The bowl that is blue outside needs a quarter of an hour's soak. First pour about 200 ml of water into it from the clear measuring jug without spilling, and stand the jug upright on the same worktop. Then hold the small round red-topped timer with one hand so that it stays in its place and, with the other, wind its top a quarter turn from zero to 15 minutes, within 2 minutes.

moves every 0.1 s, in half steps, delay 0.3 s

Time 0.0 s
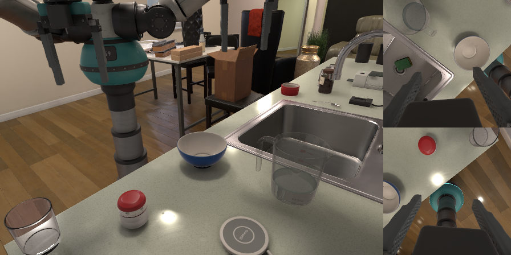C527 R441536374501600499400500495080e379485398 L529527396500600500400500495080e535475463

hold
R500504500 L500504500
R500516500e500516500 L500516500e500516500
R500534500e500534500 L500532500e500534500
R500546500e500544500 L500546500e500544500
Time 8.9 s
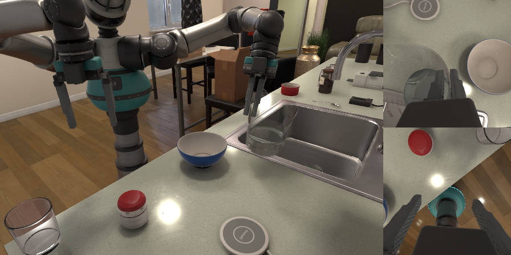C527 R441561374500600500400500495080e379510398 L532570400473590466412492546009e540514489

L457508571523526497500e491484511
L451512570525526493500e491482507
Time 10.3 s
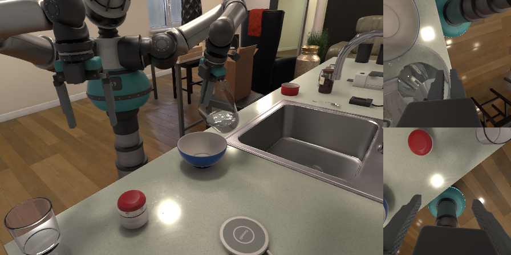C527 R441561374500600499400500495080e379510398 L506577440479595524441468575009e536507490

hold
hold
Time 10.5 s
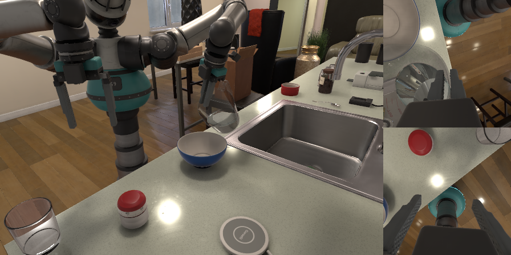C527 R441561374500600499400500495080e379510398 L506577440479595524441468575009e536507490

L500496500502500496500
hold
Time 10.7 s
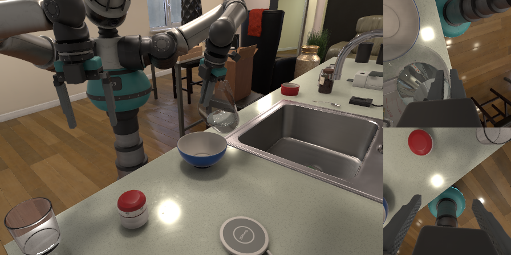C527 R441561374500600499400500495080e379510398 L506577440479595524441468575009e536507490

hold
hold
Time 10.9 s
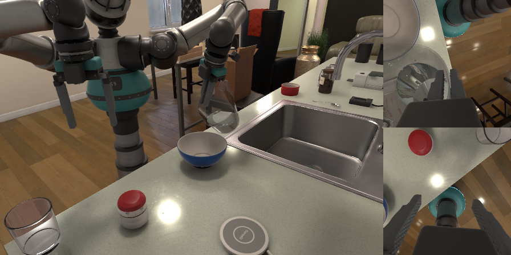C527 R441561374500600499400500495080e379510398 L506577440479595524441468575009e536507490

hold
hold
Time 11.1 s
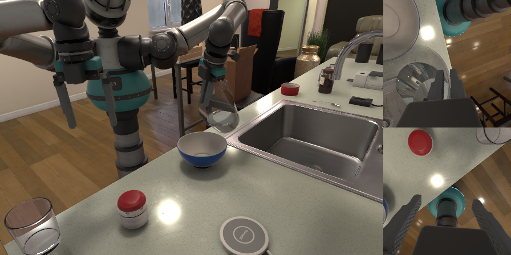C527 R441561374500600500400500495080e379510398 L506577440480595525441468574009e537507490

hold
L501496498506500496500
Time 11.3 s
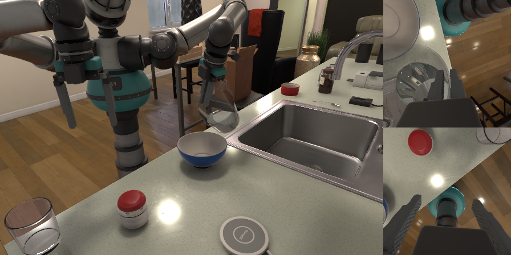C527 R441561374500600499400500495080e379510398 L506577440480595525441468574009e537507490

L499496497512500492500
L498496495517500490500
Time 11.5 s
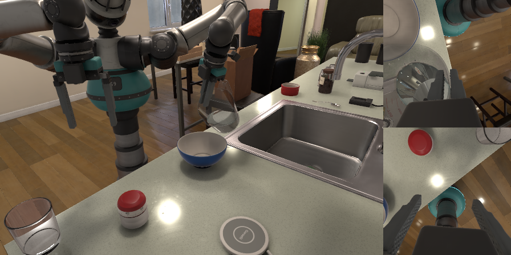C527 R441561374500600500400500495080e379510398 L506577440480595525441468574009e537507490

L498496495517500492500
L498494495515502491500
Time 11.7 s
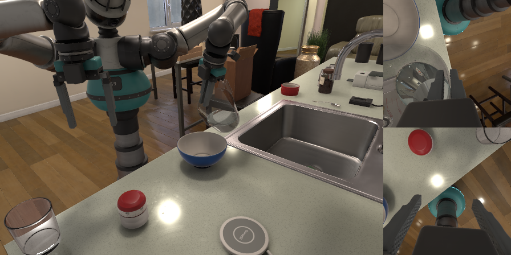C527 R441561374500600499400500495080e379510398 L506577440481594527441467573009e537507488

L498494495512502492500
L498494495511500494500
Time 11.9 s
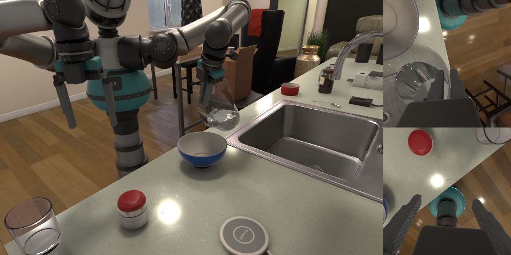C527 R441561374500600499400500495080e379510398 L506576439484593534439464571009e539509483

L498494495511498494500
L497494497509500495500e498488475
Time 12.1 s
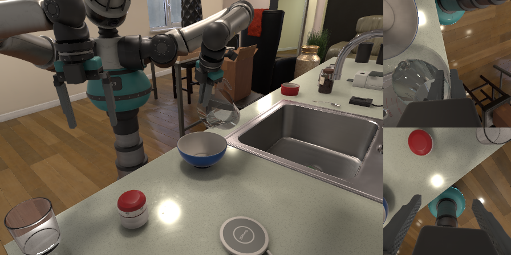C527 R441561374500600499400500495080e379510398 L505576439487592538439462570009e540511478

L497496497506500496500e493478482
L499496497504500495500e493480486
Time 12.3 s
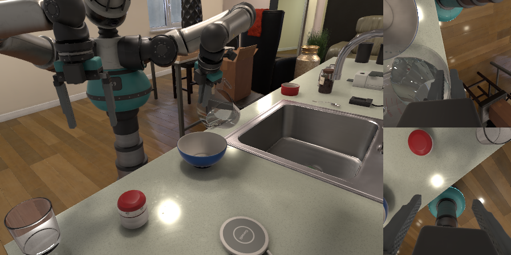C527 R441561374500600499400500495080e379510398 L505576438488590542438461568009e541512474

L501496498504500495500e496486490
L501496498504500495500e498490490
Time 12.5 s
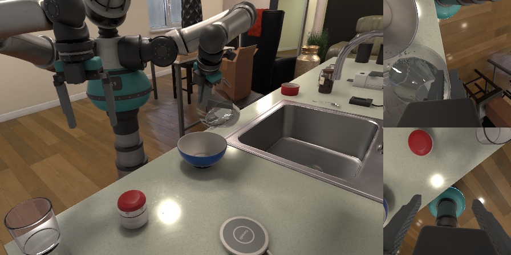C527 R441561374500600499400500495080e379510398 L505575438489589544438459567009e541512471

L499496497e496490490
L499496497503500497500e496490490
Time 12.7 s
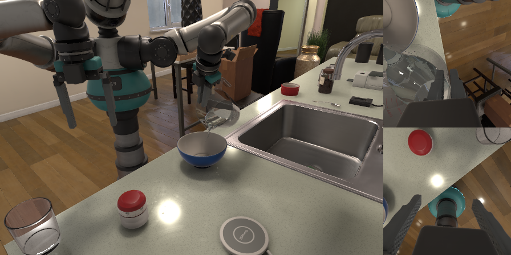C527 R441561374500600499400500495080e379510398 L505575438490589545437459566009e541510470

L499496497506500496500e495488485
Le495488487
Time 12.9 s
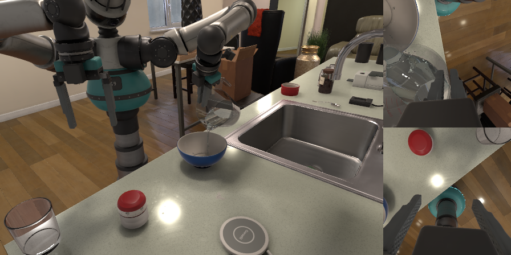C527 R441561374500600499400500495080e379510398 L505575437491588546437459566009e540509469

L499496497503500497500
L499496497503500497500
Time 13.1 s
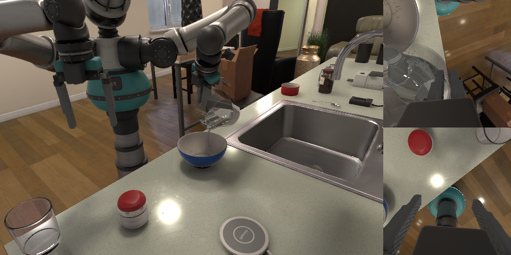C527 R441561374500600499400500495080e379510398 L504575437492587548436458565009e540508467

hold
L499496497503500497500
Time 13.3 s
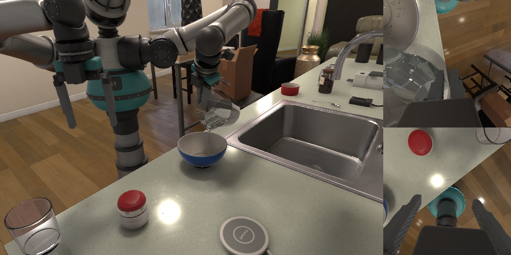C527 R441561374500600500400500495080e379510398 L504575437492587549436458565009e540508466

L498496499504500495500
hold
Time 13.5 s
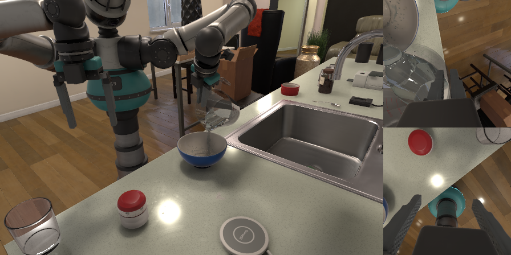C527 R441561374500600499400500495080e379510398 L504575437492586550436457564009e539507465

L499496497503500497500
R500500500 L502496496503500497500
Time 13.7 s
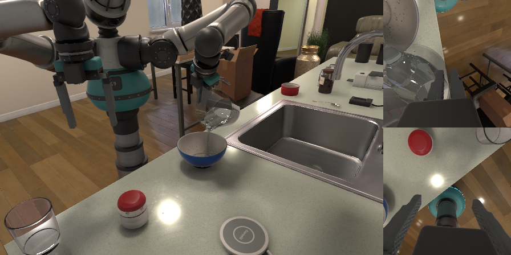C527 R441561374500600499400500495080e379510398 L504575436493586551436457564009e539507464

L500496496504500495500
hold
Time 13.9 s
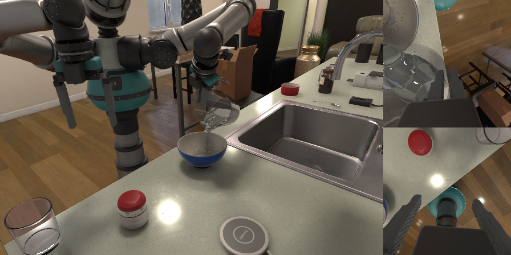C527 R441561374500600499400500495080e379510398 L504575436493586551436457563009e538506463

L498496499503500497500
L499496497503500497500
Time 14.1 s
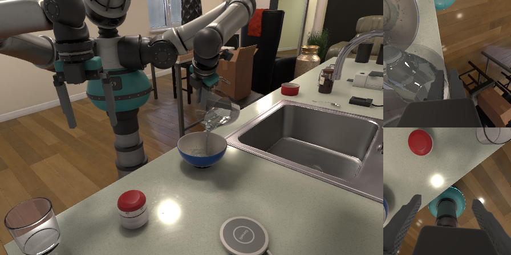C527 R441561374500600499400500495080e379510398 L504574436494585552435457563009e538505462

L500496496504500495500
L499496497504500495500
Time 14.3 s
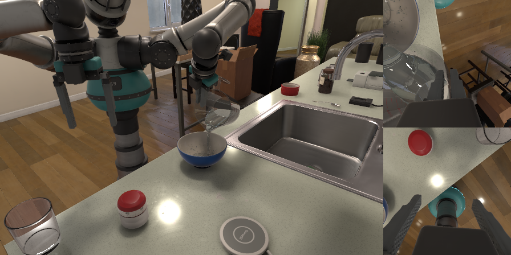C527 R441561374500600499400500495080e379510398 L504574436494585553435456562009e537504461

L499498497505500498500
L499498497503500497500
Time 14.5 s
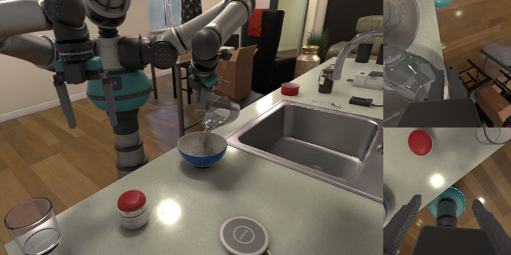C527 R441561374500600499400500495080e379510398 L503574435495584554435456562009e536503459

L499496497504500495500
L499496497504500495500
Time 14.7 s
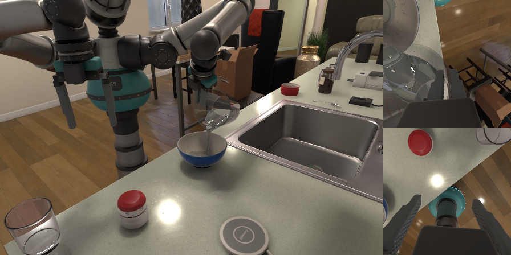C527 R441561374500600499400500495080e379510398 L503574435495583556435455561009e536502458

L499496497503500497500
L499496497505500498500
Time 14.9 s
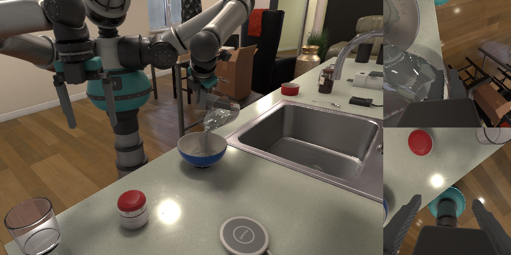C527 R441561374500600499400500495080e379510398 L503574435496582556434455561009e536502457

L499494497506500496500
L497494497504500495500
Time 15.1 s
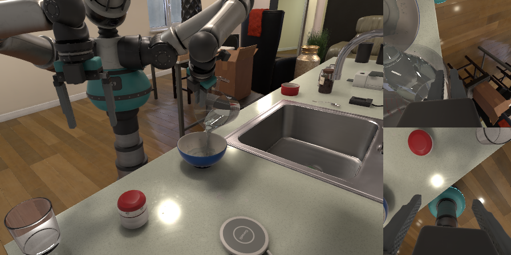C527 R441561374500600499400500495080e379510398 L503574434497582558434455560009e535501456

L498496495504500495500
L500496496
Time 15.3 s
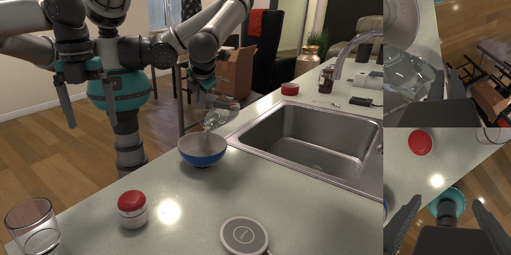C527 R441561374500600499400500495080e379510398 L503573434497580560434454559009e534500454

L498496495505500498500
L497496497506500496500
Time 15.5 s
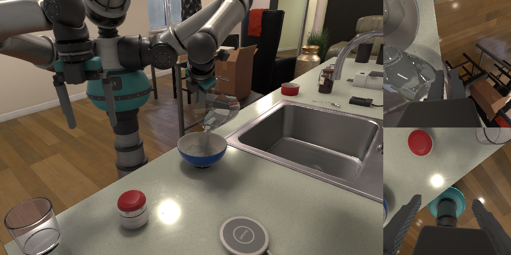C527 R441561374500600499400500495080e379510398 L503573434498580560433454558009e533499452

hold
L501496498
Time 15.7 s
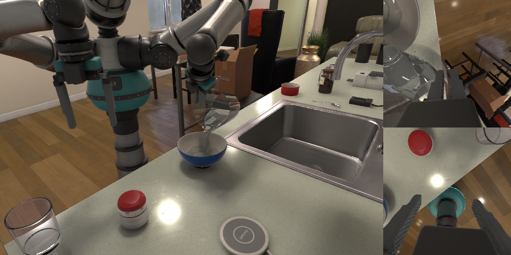C527 R441561374500600499400500495080e379510398 L503573433498579561433454558009e532499452

L501496498501500498500
L499498497503500497500
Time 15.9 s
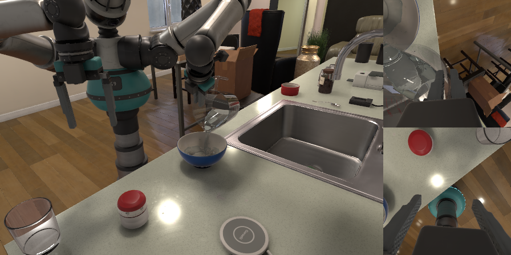C527 R441561374500600500400500495080e379510398 L502573433499578563432453557009e531499450

L498498499
hold
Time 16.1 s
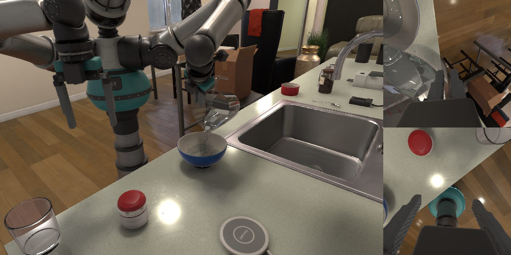C527 R441561374500600499400500495080e379510398 L502572433499578563432453557009e531498450

hold
L501498498
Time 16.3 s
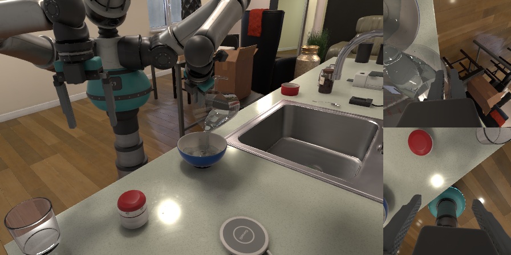C527 R441561374500600499400500495080e379510398 L502573433500577564432453556009e531498449

L501498498
L504502506493500501500
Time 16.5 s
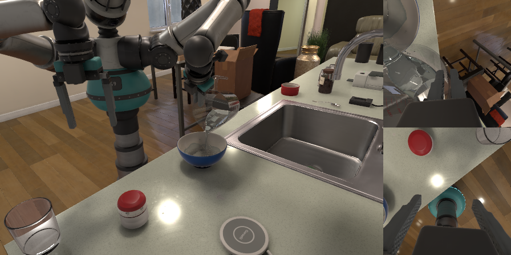C527 R441561374500600499400500495080e379510398 L502572433500577564432453556009e531498449

L508508517484500506500
L512510523478500510500
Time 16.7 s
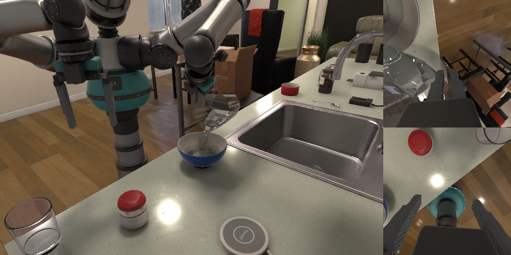C527 R441561374500600500400500495080e379510398 L502572432500577564432453556009e531498449

L514508523476500511500
L511508520476500511500e534552588
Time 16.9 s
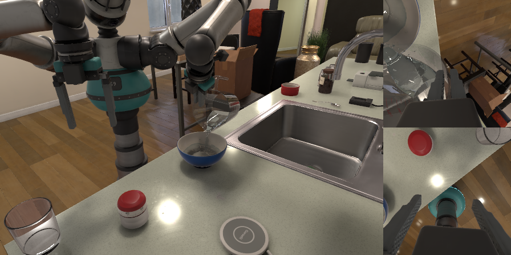C527 R441561374501600500400500495080e379510398 L503573433498580560433454558009e532499451

L508506517476500510500e515530578
L505506513476500510500e497500575
